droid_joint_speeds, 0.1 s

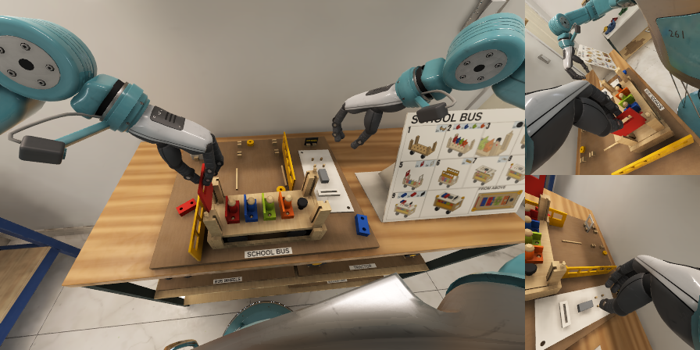R joints 136 87 -111 130 90 -66 19, 418 -314 214, 1 -1 -100, 90 44 0, 23, tips 15 28 125, 24 66 125, 6 66 125. L joints 95 34 -68 113 106 -73 -15, 383 28 229, -2 -2 -100, 9 100 -2, 2, tips 15 -37 124, 24 -53 125, 6 -55 125. Torso joints 282. Base. Head -16 50. Camera 152 -22 483, 62 -18 -77, -28 -96 0

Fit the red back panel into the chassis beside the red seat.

[0.00, 0.00, 0.00, 0.00, 0.00, 0.00, 0.00, 0.75, 0.000, 0.000, 0.000, 0.000, 0.000, 0.000, 0.000, 0.000, 0.000, -0.08, 0.03, -0.06, 0.13, -0.16, 0.08, -0.02, 1.00, 0.000, 0.000, 0.000, 0.000, 0.000, 0.000, 0.000, 0.000, 0.000, 0.000, 0.000, 0.000, 0.00, 0.00, 0.00]
